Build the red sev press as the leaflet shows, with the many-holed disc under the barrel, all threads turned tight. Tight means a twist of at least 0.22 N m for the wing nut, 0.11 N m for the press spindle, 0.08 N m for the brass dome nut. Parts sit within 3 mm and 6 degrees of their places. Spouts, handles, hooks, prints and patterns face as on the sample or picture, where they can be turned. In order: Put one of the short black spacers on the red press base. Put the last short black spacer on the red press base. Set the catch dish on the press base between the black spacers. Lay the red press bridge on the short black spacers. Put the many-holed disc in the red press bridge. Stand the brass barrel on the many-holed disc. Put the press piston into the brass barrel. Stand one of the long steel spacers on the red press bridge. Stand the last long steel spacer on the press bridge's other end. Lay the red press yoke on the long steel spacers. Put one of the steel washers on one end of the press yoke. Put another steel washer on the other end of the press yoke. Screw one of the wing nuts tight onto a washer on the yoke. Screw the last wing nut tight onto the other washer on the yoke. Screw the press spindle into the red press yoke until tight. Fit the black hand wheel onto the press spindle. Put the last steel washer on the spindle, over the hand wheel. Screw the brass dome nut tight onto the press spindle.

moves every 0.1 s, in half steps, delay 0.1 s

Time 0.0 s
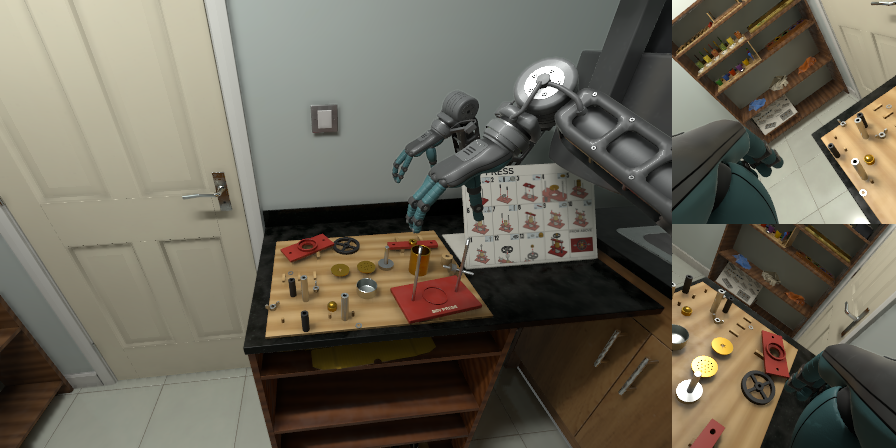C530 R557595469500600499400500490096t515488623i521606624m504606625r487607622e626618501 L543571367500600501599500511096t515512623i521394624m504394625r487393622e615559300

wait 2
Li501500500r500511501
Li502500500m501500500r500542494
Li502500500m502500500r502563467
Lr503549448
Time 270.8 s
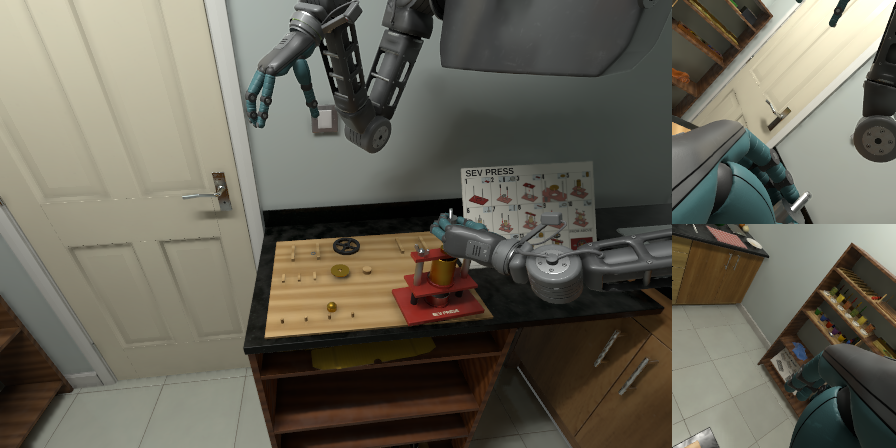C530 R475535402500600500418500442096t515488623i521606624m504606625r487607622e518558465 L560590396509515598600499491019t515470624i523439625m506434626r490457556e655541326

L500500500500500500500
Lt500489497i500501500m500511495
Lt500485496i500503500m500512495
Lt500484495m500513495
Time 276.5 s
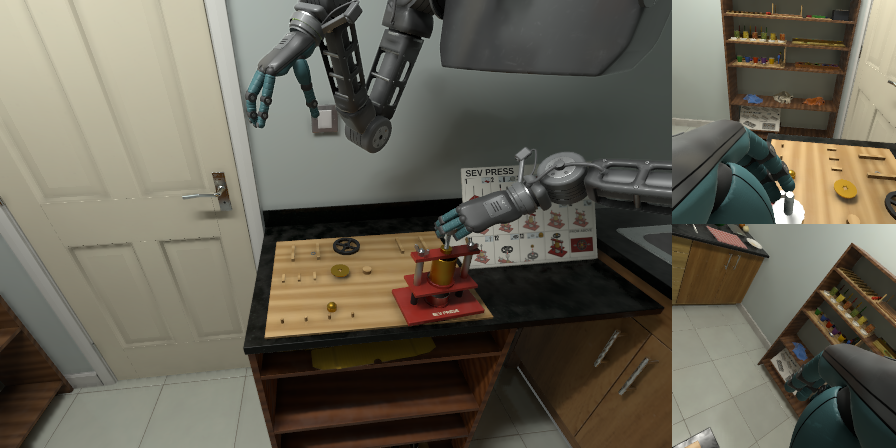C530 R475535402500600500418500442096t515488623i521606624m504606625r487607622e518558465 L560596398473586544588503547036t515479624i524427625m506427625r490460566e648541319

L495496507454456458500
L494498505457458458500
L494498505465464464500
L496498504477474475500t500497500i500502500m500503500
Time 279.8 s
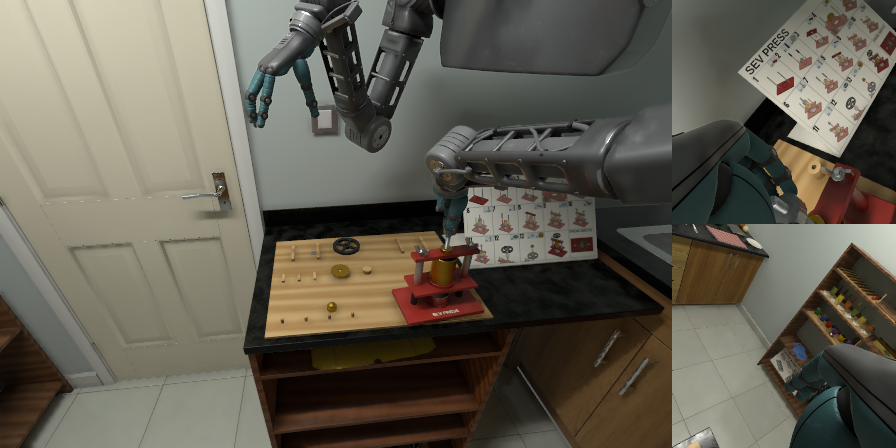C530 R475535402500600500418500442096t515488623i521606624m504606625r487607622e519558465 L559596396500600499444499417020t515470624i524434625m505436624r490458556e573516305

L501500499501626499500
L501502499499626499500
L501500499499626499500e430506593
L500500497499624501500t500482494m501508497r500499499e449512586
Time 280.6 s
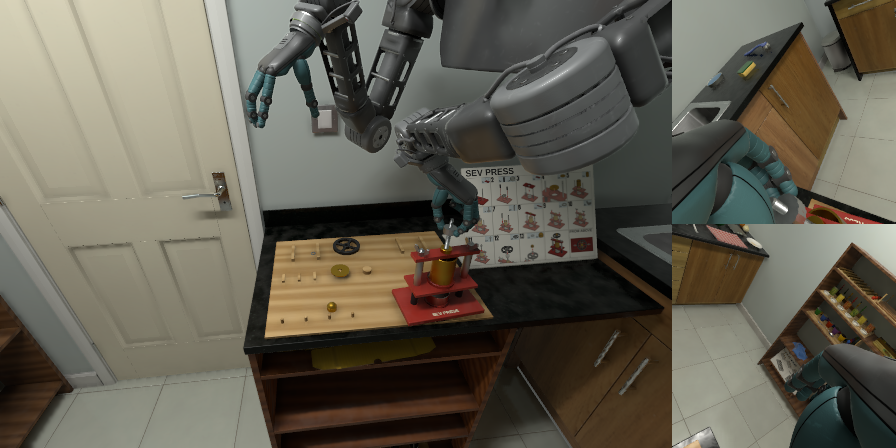C530 R475535402500600500418500442096t515488623i521606624m504606625r487607622e518558465 L559596396500600500430500571021t513471624i524435625m506435625r490457555e555526334

L497500497499620501500t505479493i498508497m500510496e489500526
L497500497499604501500e477478516
L497500497500582503500e465458515
L497500497499548501500
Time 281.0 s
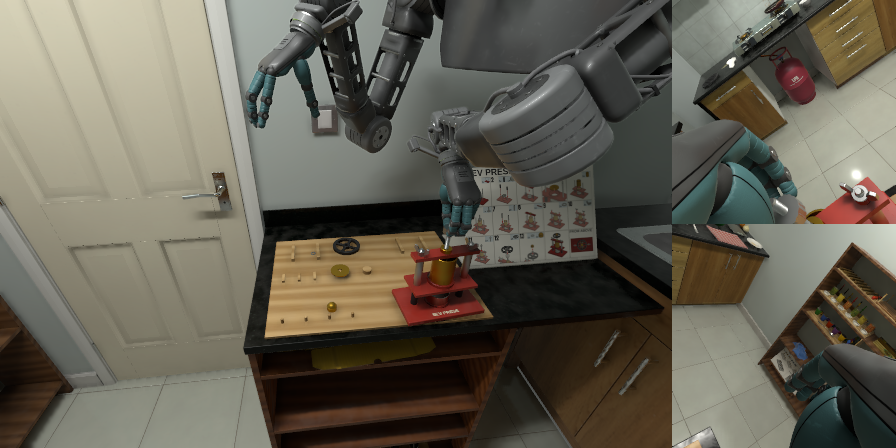C530 R475535402500600500418500442096t515488623i521606624m504606625r487607622e518558465 L559596397500600499501501600020t514471624i523435625m506436624r490457555e552524339

hold
L497500497500502500500
hold
hold
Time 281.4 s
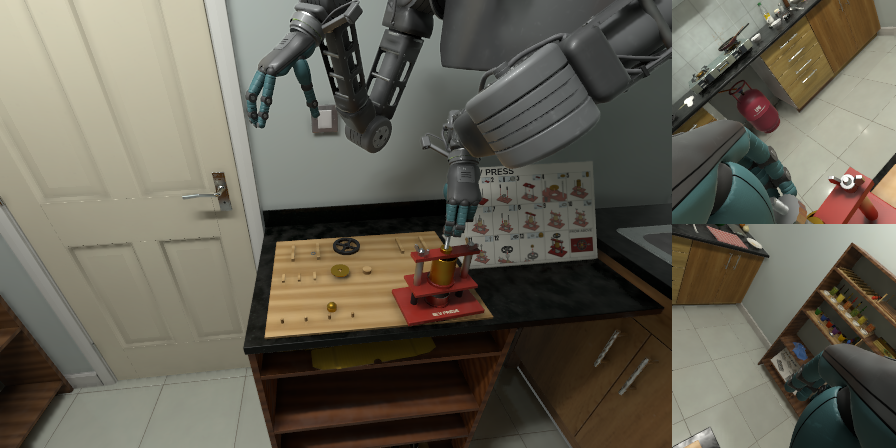C530 R475535402500600500418500442096t515488623i521606624m504606625r487607622e518558465 L559596396500600499516501599020t514471624i523435624m506436624r490457555e550521340

L496500498501492501500t502489497i500504499m500504498
L496500498501480501500t499500500i500501500m500501500e513516491
L497500497500448500500t500502500i500498500m500498500
L499500499500414500500t501504500i500496500m500496500
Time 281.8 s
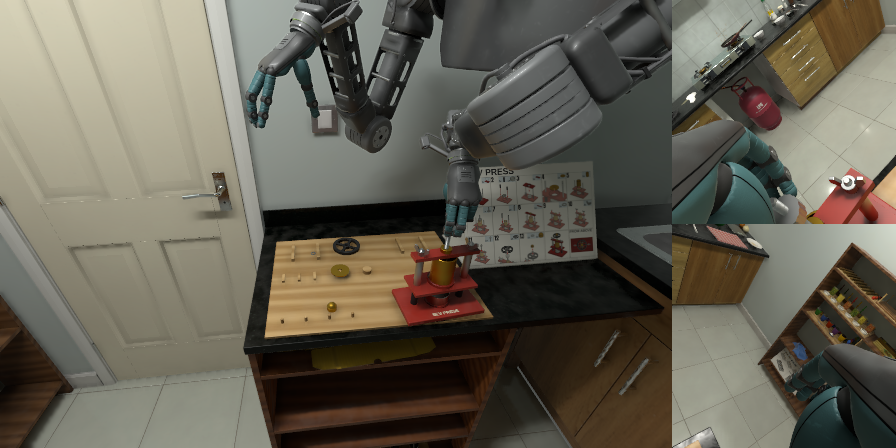C530 R475535402500600500418500442096t515488623i521606624m504606625r487607622e518558465 L559596396499600499508501600023t513473624i523435625m506435625r490457555e553525339

L500500500500390500500i500495500m500496500
L501500499500382500500i500499500e536528471
L503502500501380499500t500502500i500499500m500498500r500502504e512492462
L501500501500378500500t501502500m500498500r500503506e514486453
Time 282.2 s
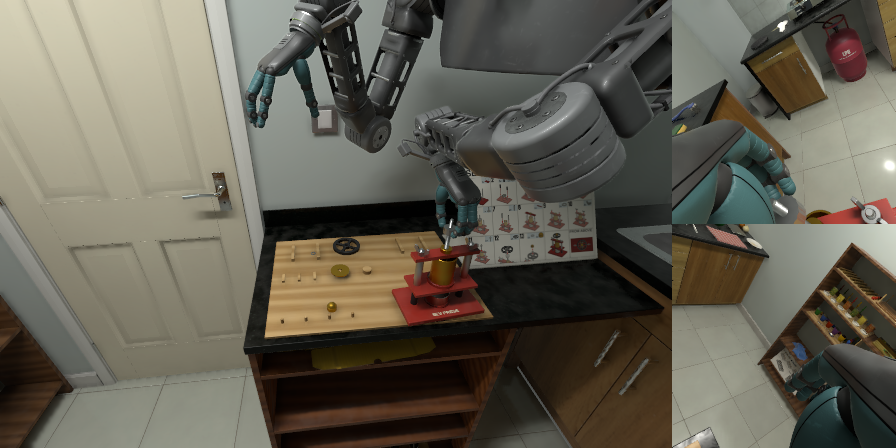C530 R475535402500600500418500442096t515488623i521606624m504606625r487607622e518558465 L559596396499600499437501577030t514476624i523431625m506431625r490457556e559530333

L500498503500378500500i500498500r500503507
L504500502501378499500i500498501m500499501r500501506
L503500500501380499500r500500504
L500498500500380500500
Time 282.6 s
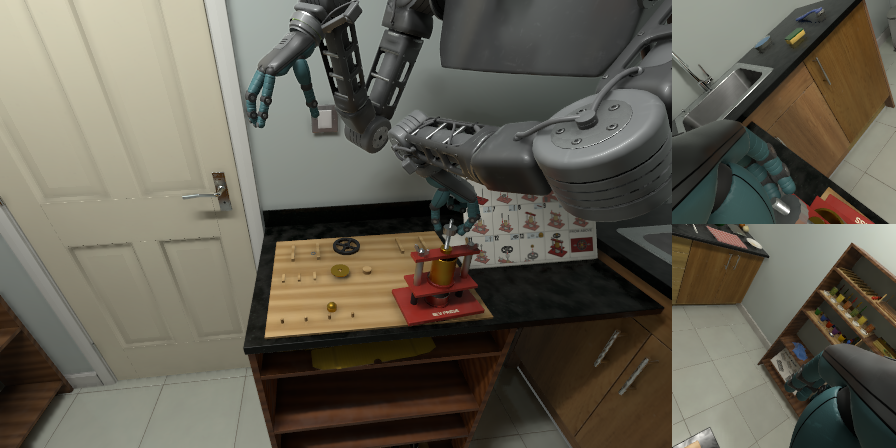C530 R475535402500600499418500442096t515488623i521606624m504606625r487607622e518558465 L560596397500600499400500502033t515477624i523429625m506429625r490460564e571533321

L500500500500380500500r500500501
L500500500500380500500r500500501
L500502500500380500500
L500500500499380501500
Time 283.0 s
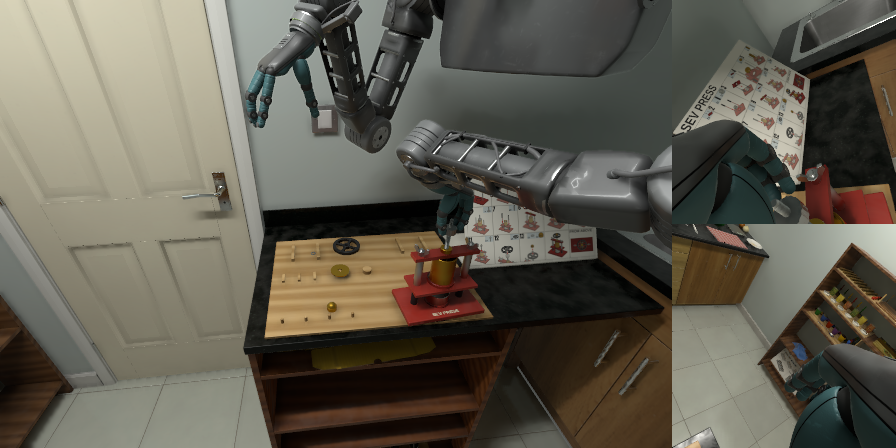C530 R475535402500600499418500442096t515488623i521606624m504606625r487607622e518558465 L559596397501600499432500427034t515478624i523429626m506429626r490460566e593536309

L500500500500378500500e635508473
L500500500500380500500
L501500501501382501500
L501500501500384503500
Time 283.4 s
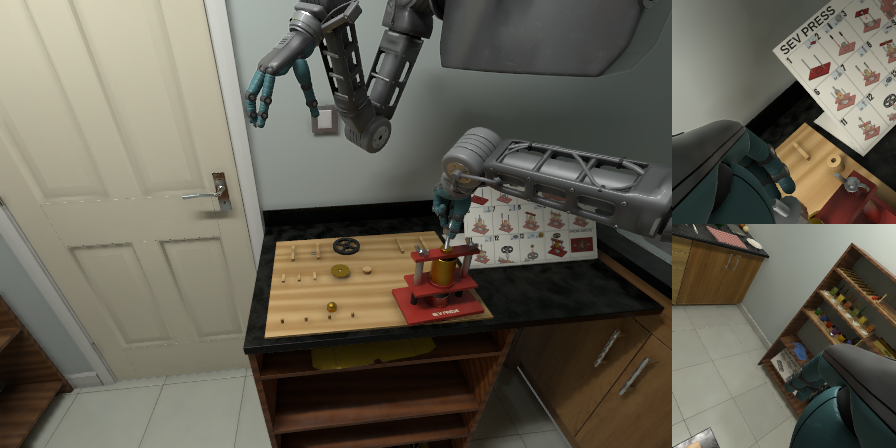C530 R475535402500600499418500442096t515488623i521606624m504606625r487607622e518558465 L560596397502600500510500400034t515478624i523429626m506429626r490460566e619538306

L501500501499384501500
L500500503499384501500
L498498504499384501500
L500498503499384501500
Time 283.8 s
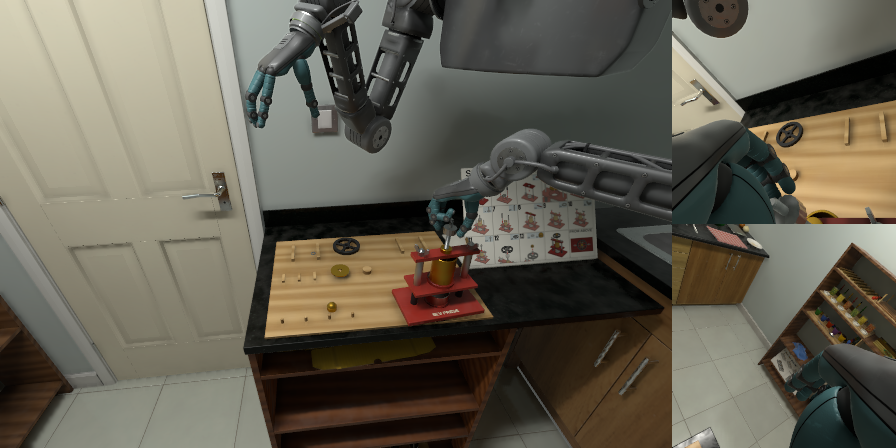C530 R475535402500600499418500442096t515488623i521606624m504606625r487607622e518558465 L560596398502600501578499438034t515478624i523429626m506429626r490460566e642543319

L497498503499382501500
L497498503497380503500
L499498501496378501500
L500498503497378500500
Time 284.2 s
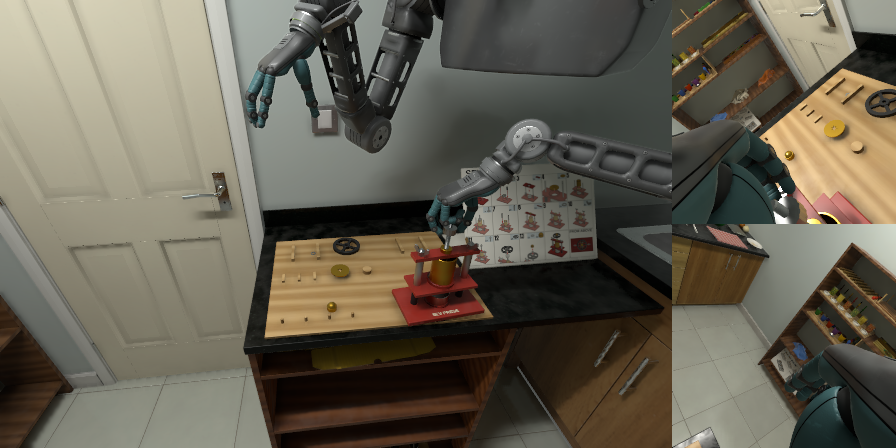C530 R475535402500600500418500442096t515488623i521606624m504606625r487607622e518558465 L559595399500600502599500514034t515478624i523429626m506429626r490460566e657549349

L499498501497378500500e498508674
L499498501497376500500t500499501i500503500m500503500e469508657
L499498501497380500500t500491501i500506500m500506500e450504642
L497498503499388499500t500495500
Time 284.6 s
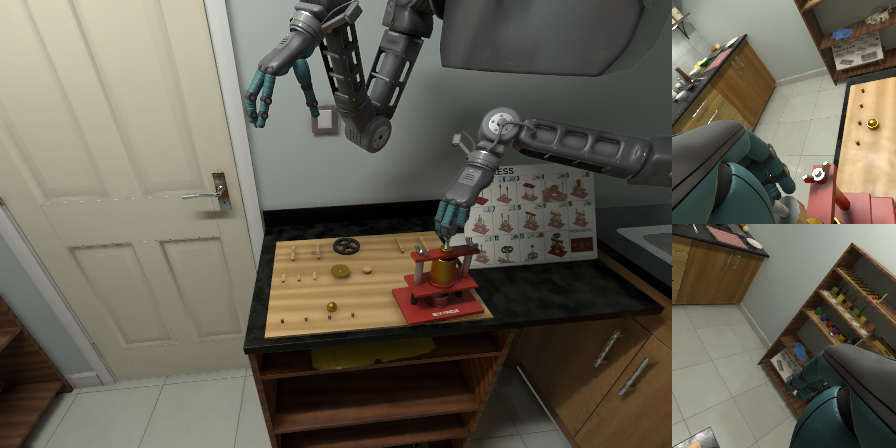C530 R475535402500600500418500442096t515488623i521606624m504606625r487607622e518558465 L559595399498600502555500584031t515477625i523430626m506431626r490460566e654551381

L498496504499418499500t500493500i500506500m500506500
L497496503499454499500t501495498i500502499m500502499
L500498500499498499500t501487496i499505498m500506497r500500498
L499500501500536500500t503480493i499508497m500510495r500500497
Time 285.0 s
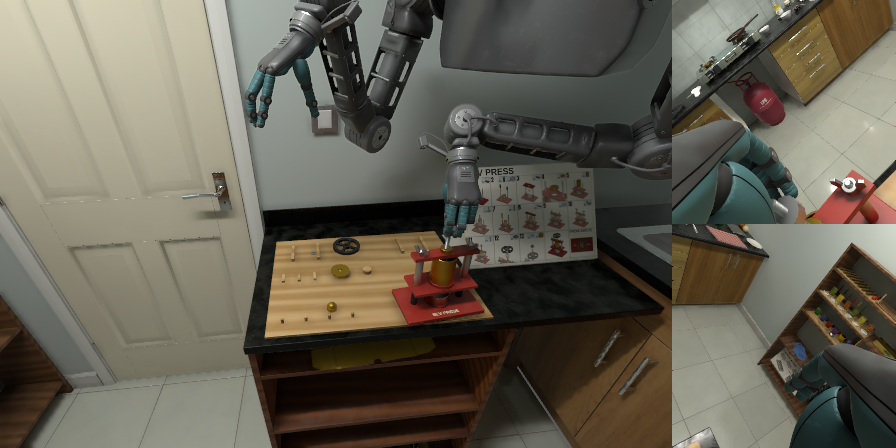C530 R475535402500600500418500442096t515488623i521606624m504606625r487607622e518558465 L558595399498600501509500600022t514472625i524435625m506434626r490460566e649549394

L500498500500574500500t502484496i499507498m500508497r500500497e535514410
L499498499500604500500t501485496m500508497r500500497
L497498500500620500500i499507498r500500497
L499498501501626501500t501483495i499508498m500508497r500500497e524496333
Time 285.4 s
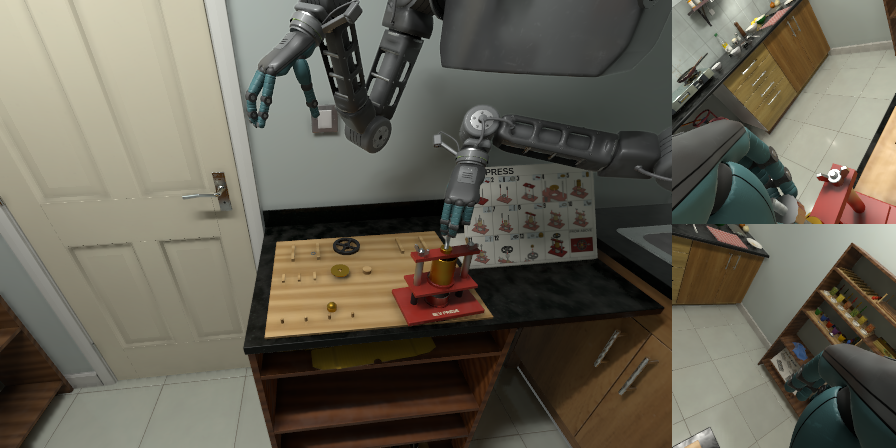C530 R475535402500600500418500442096t515488623i521606624m504606625r487607622e518558465 L559595399499600501561500579021t515471624i523436625m506435625r490460562e656551371

L499498501501626501500t501480494i499509498m500509496r500500497
L497498500501626501500t502478492i499509497m500511495r500499497e480480325
L497498500501624501500i499509497
L497498500501622501500r500499498
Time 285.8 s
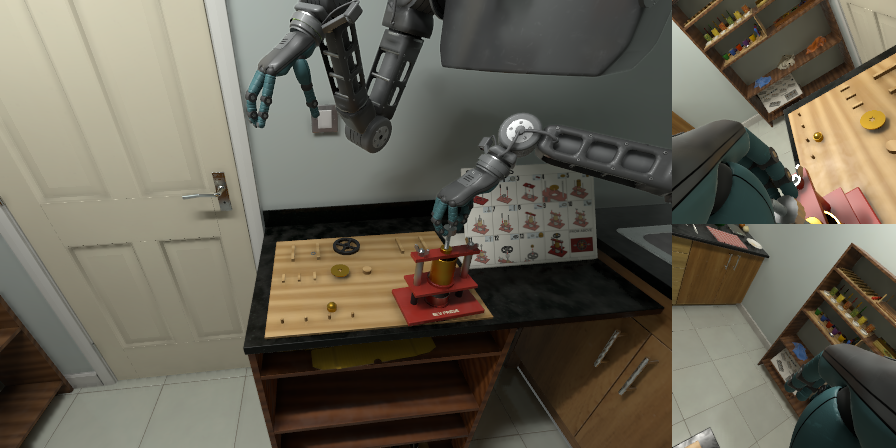C530 R475535402500600500418500442096t515488623i521606624m504606625r487607622e518558465 L560596399500600500600500504020t515471624i524437625m506435625r490459558e653548337

L499498501503618500500r500499499e414466359
L497498503503616500500
L497498503503616500500r500499499
L497498503501616499500
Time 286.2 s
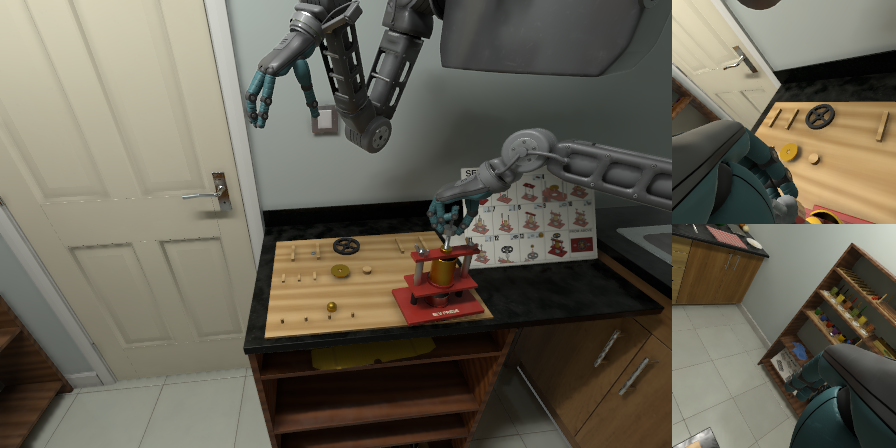C530 R475535402500600500418500442096t515488623i521606624m504606625r487607622e518558465 L560596398500600500572500430020t515471624i524437625m506435625r490458557e634541312

L497498503501616499500
L497498503501620499500
L498500504501624499500
L498498504501626499500
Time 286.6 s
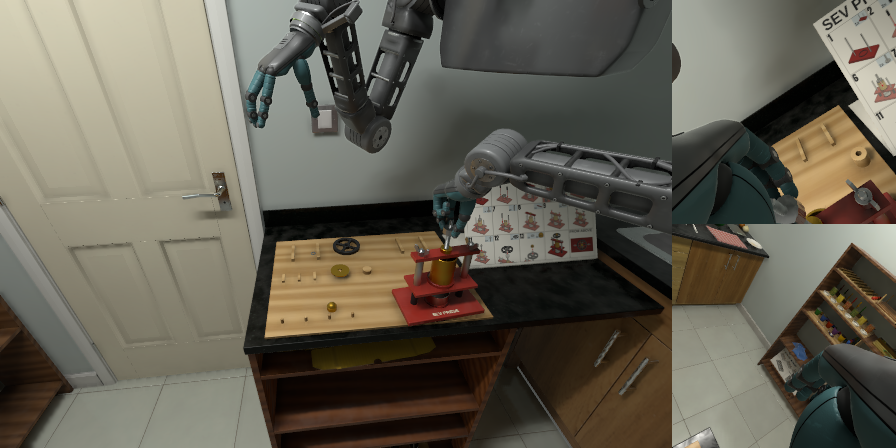C530 R475535402500600500418500442096t515488623i521606624m504606625r487607622e518558465 L560596397500600499499499400020t515471624i524436625m506435625r490457556e607536304

L498498504501628499500
L500498503501628499500
L501498504500628497500
L501498504500628497500
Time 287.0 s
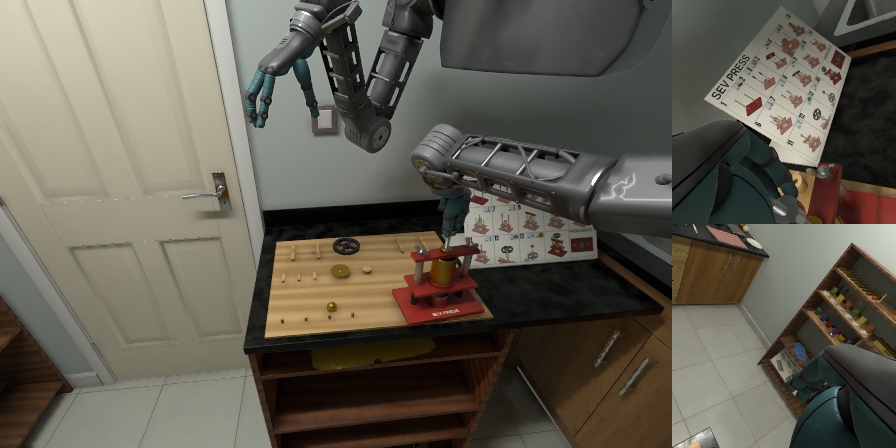C530 R475535402500600500418500442096t515488623i521606624m504606625r487607622e518558465 L559596397499600499423499437020t516471624i524436625m506435625r490457556e582533312

L501498504499628499500
L501498504499628499500
L501498504499628499500
L503500503499626499500t500478492m500510496r500499500e432478571
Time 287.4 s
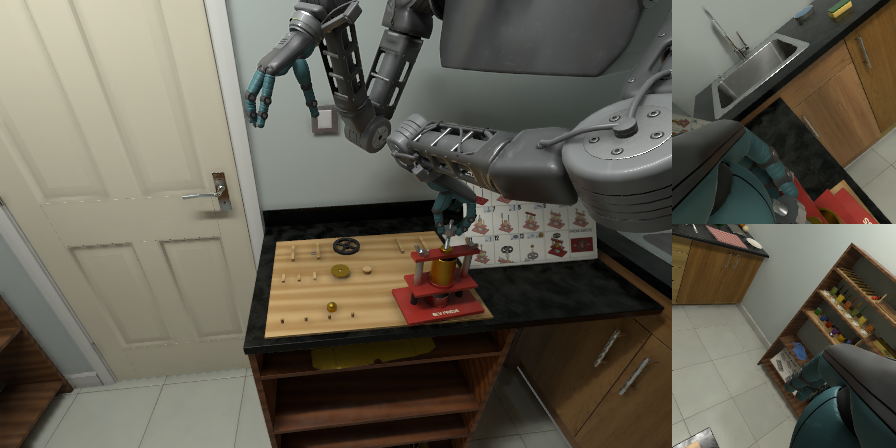C530 R474535402500600500418500442096t515488623i521606624m504606625r487607622e518558465 L559596396500600499402500520020t516471624i524436625m506435625r490457556e562529327

L501500501500626500500e471510561
L501498501500626500500e487516549
L501498501499626501500e475494538
L500498500499626501500e463468531
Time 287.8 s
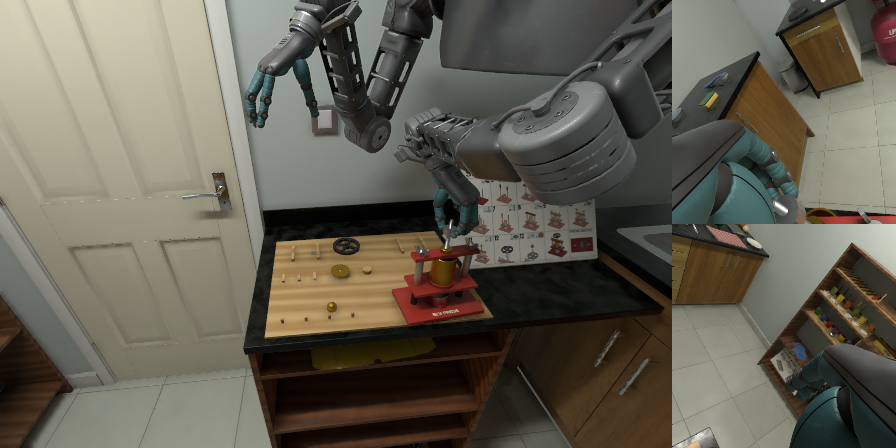C530 R475535402500600500418500442096t515488623i521606624m504606625r487607622e518558465 L559597396500600500452500588020t516471624i524436625m507435625r490457556e557529336

L501498501499616501500
L501498501499584501500e440426535
L500498500499550501500e438418542
L500498500499522501500
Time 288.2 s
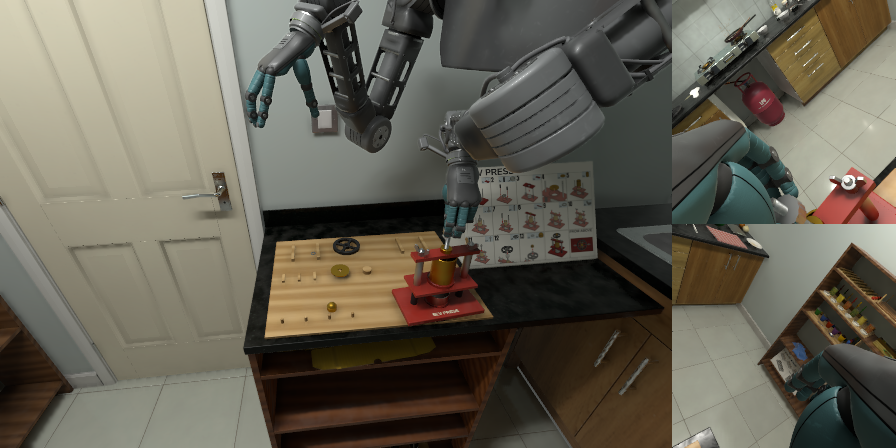C530 R475535402500600500418500442096t515488623i521606624m504606625r487607622e518558465 L559597396500600500519501598020t516471624i524436625m507435625r490457556e546516343

L500498500500508500500
hold
hold
L500498500499494501500t499485496i499506499m499506498
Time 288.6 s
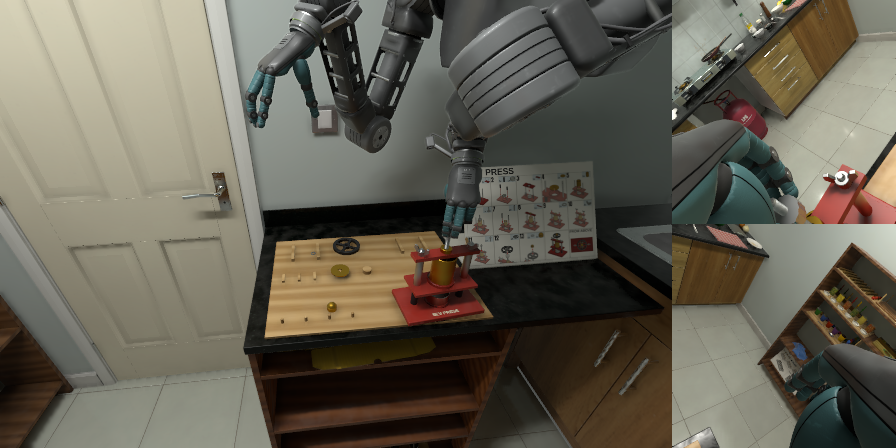C530 R475535402500600500418500442096t515488623i521606624m504606625r487607622e518558465 L559597396500600500526500597020t516471624i524436625m507435625r490457556e545514344

L500498500499482501500t500497500i500501500m500502500e516526488
L499498501500448500500t500501500i500498500m500499500e553576466
L500500500500414500500t501503500i500496500m500497500
L501500499500392500500t501505500i500494500m500495500r500501501
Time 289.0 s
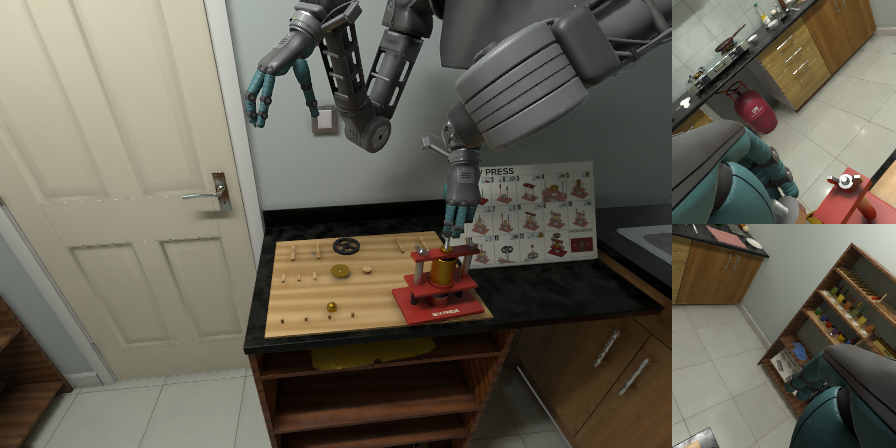C530 R475535402500600500418500442096t515488623i521606624m504606625r487607622e518558465 L559596396500600500502500600024t515473624i524435625m507434625r490457556e553525339

L497500500499384501500t501505500i500495500m500495500r500502505e554550473
L500502500500380500500t500503500m500497500r500503506e529514469
L501500501500380500500r500502506e508484461
L500498500500380500500r500501505
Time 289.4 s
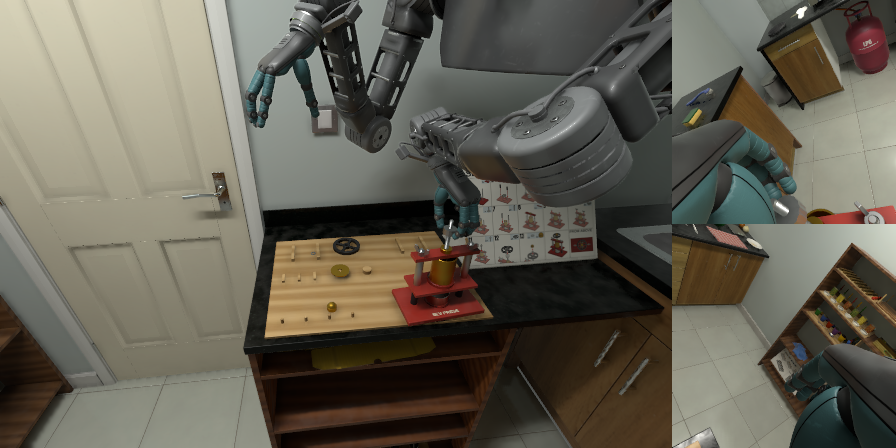C530 R475535402500600499418500442096t515488623i521606624m504606625r487607622e518558465 L559597397500600499428500570034t516478624i524429625m507429625r490459561e559529332

L500498500499380499500e553514439
L503500500499380499500r500500502
L499500501500380500500r500500501
L500500500500380500500r500500501e607528436
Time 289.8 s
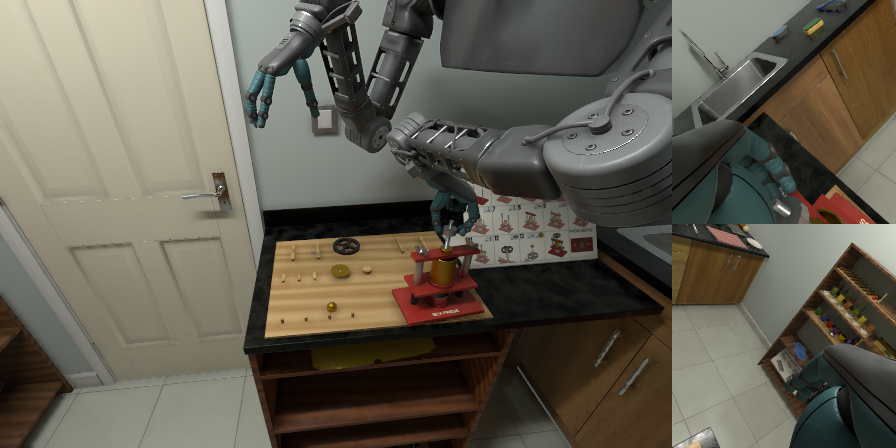C530 R475535402500600499418500442096t515488623i521606624m504606625r487607622e518558465 L559596397501600498400500492034t516478624i524429625m507429625r490460565e573533319

L501500499500380500500
L500502500500380500500
L500502500499380501500
L500500500499380501500
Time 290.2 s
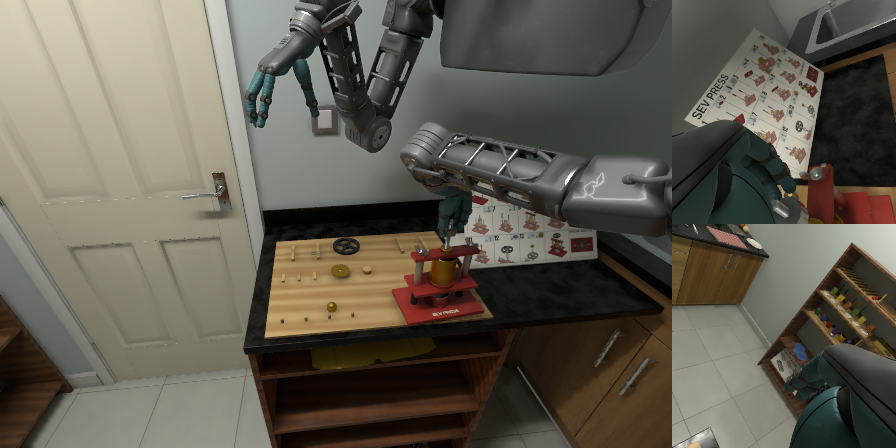C530 R475535402500600499418500442096t515488623i521606624m504606625r487607622e519558465 L559597397502600499440500420034t516478624i524429625m507429625r490460566e596537309

L501500501500378500500
L501500501501378501500
L501500501500380503500
L501498501500382503500e632522542
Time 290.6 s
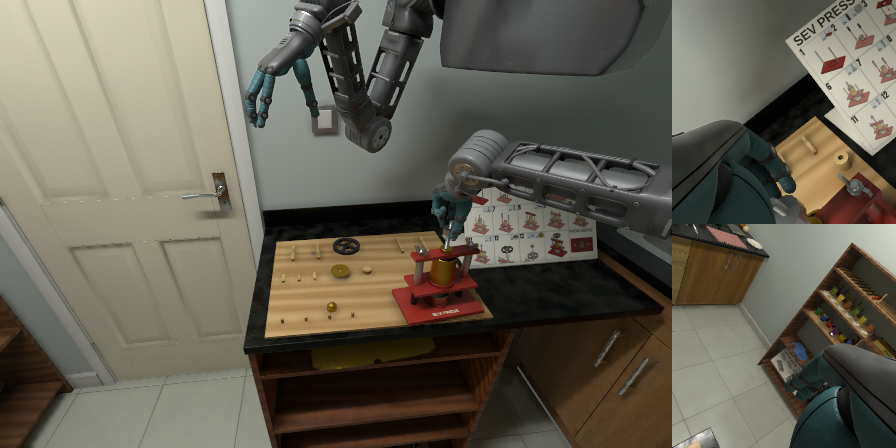C530 R475535402500600499418500442096t515488623i521606624m504606625r487607622e518558465 L560597397502600500521500402034t516478624i524429625m507429625r490460566e622538306

L500498503499384501500
L501498504499386501500
L498498504499384501500
L498498504499382501500
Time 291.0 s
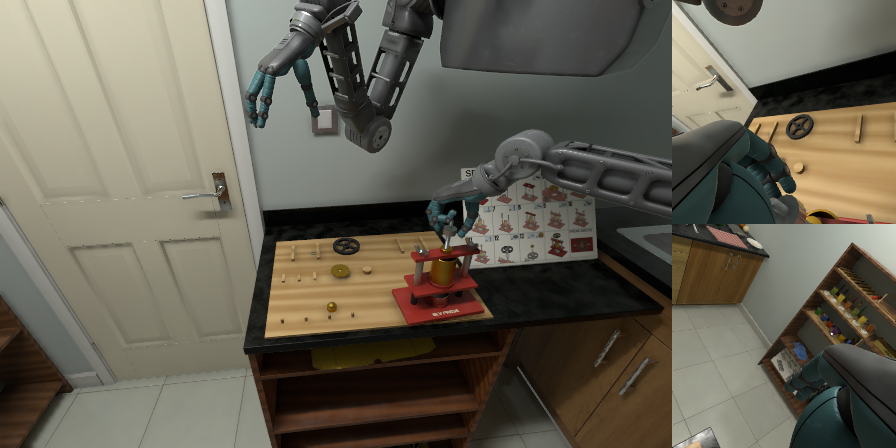C530 R475535402500600499418500442096t515488623i521606624m504606625r487607622e518558465 L560596398502600501585499447034t516478624i524429625m507429625r490460566e646545323

L497500503497380503500
L499500501496378501500e555526669
L499498501497376500500
L499498501497376500500e506514675
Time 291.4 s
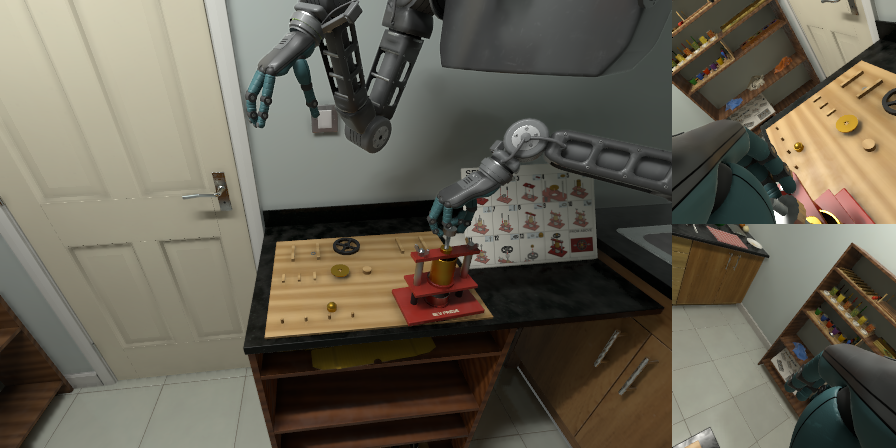C530 R475535402500600499418500442096t515488623i521606624m504606625r487607622e518558465 L560596399500600502596499526034t516478624i524429625m507429625r490460566e658550355

L499498501497378500500
L497496503497378500500
L497496503497378500500t499497500i499503500m500504500e445490654
L498498504497382497500t499495500i499504500m500505500e428492626
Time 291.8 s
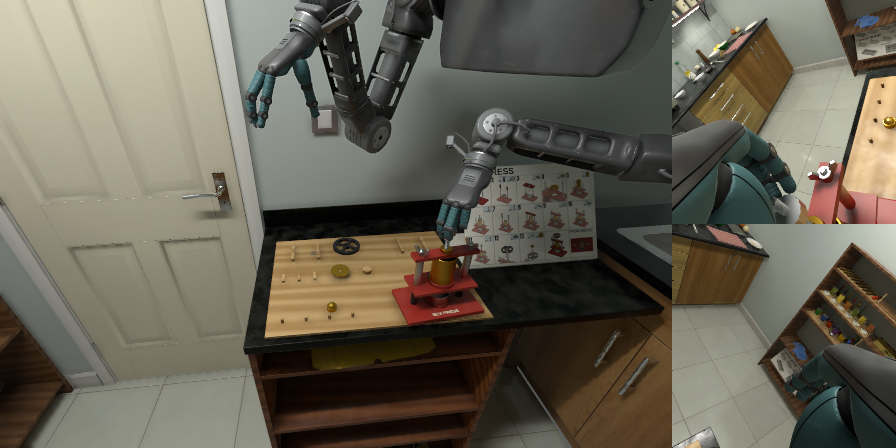C530 R475535402500600500418500442096t515488623i521606624m504606625r487607622e518558465 L559596399498600502544499590034t515478624i524429625m507429625r490460566e653549387

L497496503499390499500i500504500m500505500e413510573
L496496504499420499500t500496500i500504500m500505500e428518527
L496496501499458499500t500496500i500504500m500505500e453518499
L499498501499504499500t500501500i500504500m500500499
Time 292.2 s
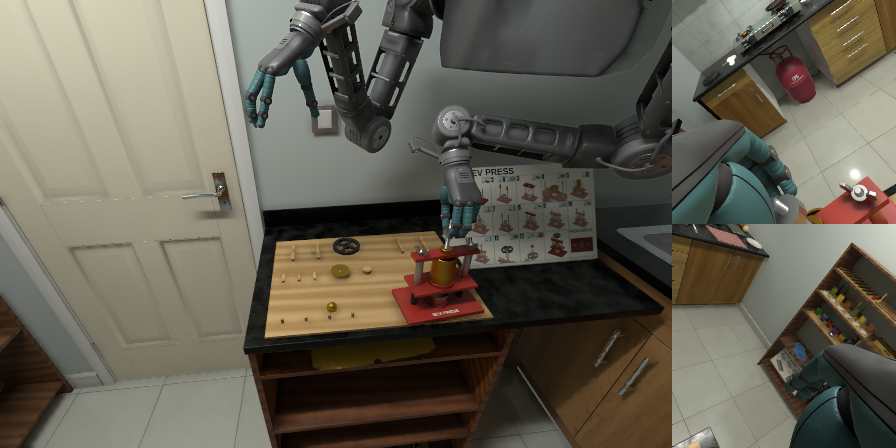C530 R475535402500600500418500442096t515488623i521606624m504606625r487607622e518558465 L558595399498600500480500598024t515473624i524434625m507434626r490460566e640551396

L500498503500540500500t501494498i500502499m499504498e528500477
L501498501500578500500t502485496i499506498m499509496r500500497
L500500503501606499500t502482495i499506498m500510497
L499500499500622500500t500484495i498509497m500510496r500500497
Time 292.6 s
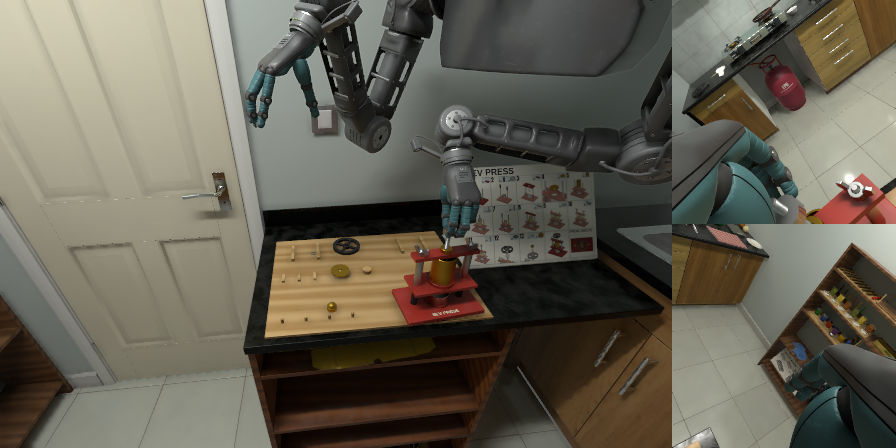C530 R475535402500600500418500442096t515488623i521606624m504606625r487607622e518558465 L558595399499600500514500599021t516471624i524435625m506435625r490460564e648553384

L499498501501626501500t500482494m500511496r500500497
L499498501501626501500t500484495i499507498m500509496r500500497
L499498501501626501500t500485496m500509497r500500497e510484332
L499498501501624501500r500499497
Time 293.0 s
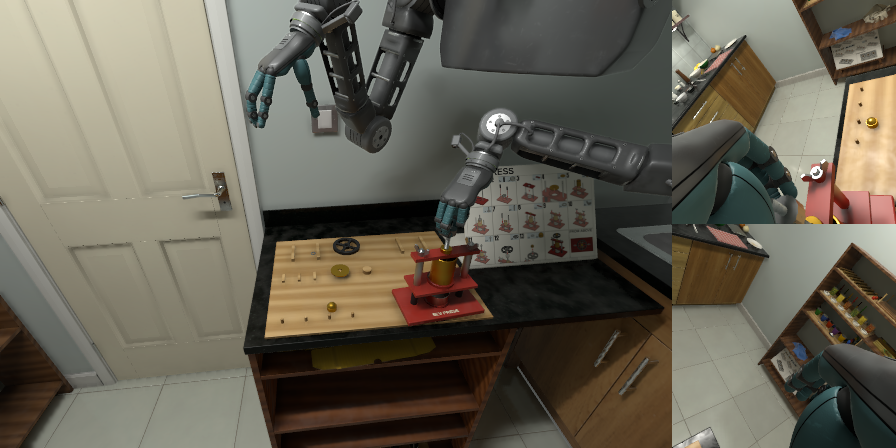C530 R475535402500600499418500442096t515488623i521606624m504606625r487607622e518558465 L559596399500600500585500552021t515471624i523436625m506435625r490460561e654552353

L499500501501624501500e464468334
L499500501503624500500t501482494m500510496r500499498
L499500501503622500500t502479493i499507498m500511496r500499498
L499500501503618500500i499508498
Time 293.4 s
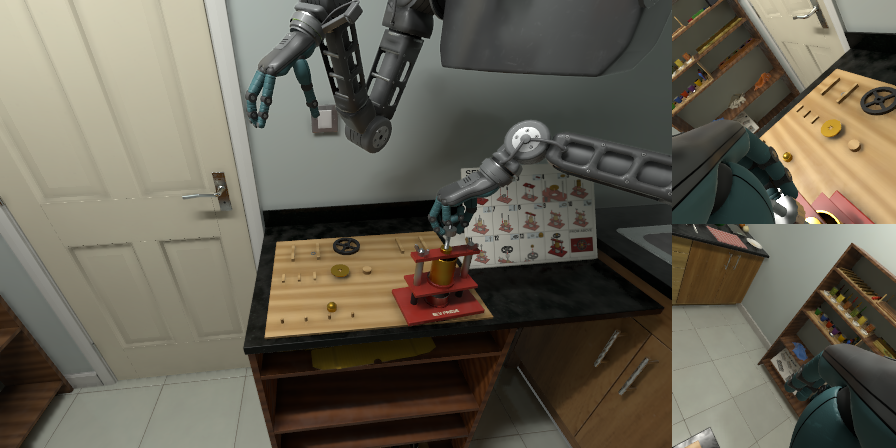C530 R475535402500600499418500442096t515488623i521606624m504606625r487607622e518558465 L560596399501600500595500469020t514471624i524437625m507435625r490459558e644545322

L499500501501614499500r500499499
L499500501501614499500r500499499
L499500501501614499500m499511495
L499500501501616499500
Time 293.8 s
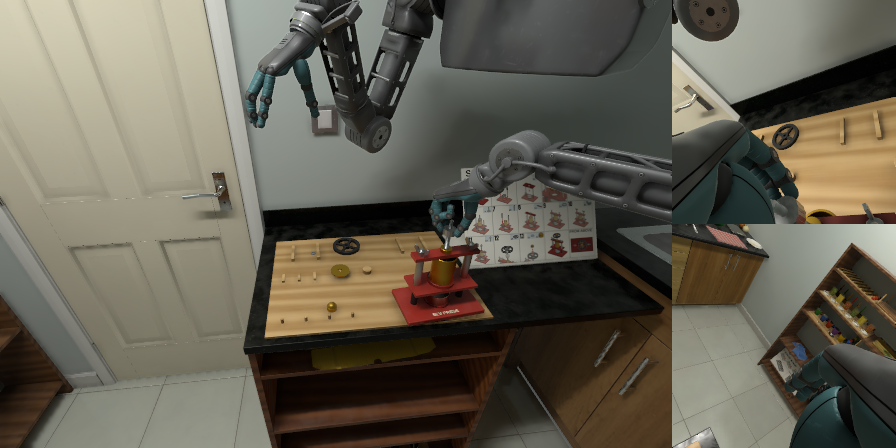C530 R475535402500600500418500442096t515488623i521606624m504606625r487607622e518558465 L560597398501600500544499410020t514471624i524437625m507435625r490457556e621537305

L497500503501620499500
L497500503501626499500
L498500504501628499500
L498500504501628499500
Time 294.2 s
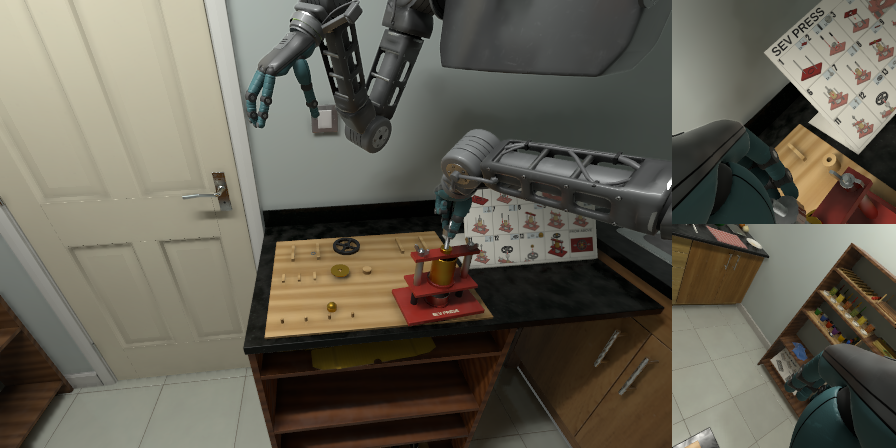C530 R475535402500600500418500442096t515488623i521606624m504606625r487607622e518558465 L560597397500600499463500407020t515471624i524437625m506436625r490457556e594532305

L498500504499626499500
L501500504499628499500
L501500504499628499500
L501500504499628499500
